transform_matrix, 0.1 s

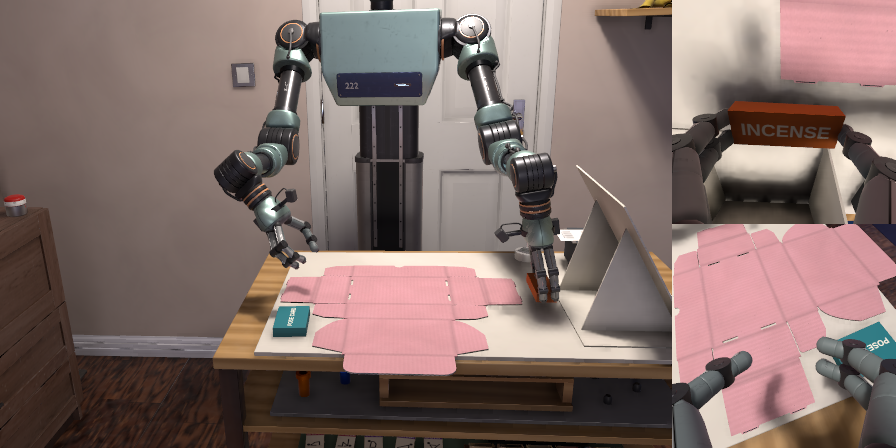R 624 -94 109, 12 66 -74, 98 -21 -3, 59, tips 0 -39 138, 12 38 138, -12 38 138. L 593 392 59, -1 16 -99, -100 -10 0, 99, tips 0 60 146, 12 -56 147, -12 -56 147. Base. Camera 1827 218 592, -93 -19 -32, -19 98 -3
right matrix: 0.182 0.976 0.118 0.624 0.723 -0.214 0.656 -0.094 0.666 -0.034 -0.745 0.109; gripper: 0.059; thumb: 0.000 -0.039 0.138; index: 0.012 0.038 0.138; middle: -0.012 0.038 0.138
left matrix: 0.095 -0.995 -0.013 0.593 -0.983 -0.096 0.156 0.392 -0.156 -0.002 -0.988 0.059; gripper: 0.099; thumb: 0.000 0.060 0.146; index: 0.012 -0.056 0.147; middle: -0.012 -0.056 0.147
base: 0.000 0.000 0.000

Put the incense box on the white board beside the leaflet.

right matrix: 0.182 0.976 0.118 0.625 0.724 -0.214 0.656 -0.094 0.665 -0.033 -0.746 0.110
left matrix: 0.097 -0.995 -0.006 0.592 -0.983 -0.096 0.158 0.392 -0.158 -0.009 -0.987 0.037; gripper: 0.084; thumb: 0.000 0.050 0.147; index: 0.012 -0.048 0.148; middle: -0.012 -0.046 0.148
